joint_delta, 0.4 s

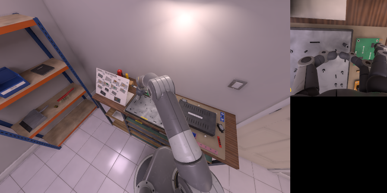R joints -49 59 -3 73 -5 40 34, 557 539 922, 16 17 -97, 99 -2 16, 5, tips 0 -17 158, 30 111 168, 0 11 160, -30 111 168. Torso joints 879. Base. Head 28 52. Camera 7 192 1742, 54 29 -79, 47 -88 0

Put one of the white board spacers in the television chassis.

R500499501505502494501495t500501499i500500500m500496498r500500500 B500500500 E499500
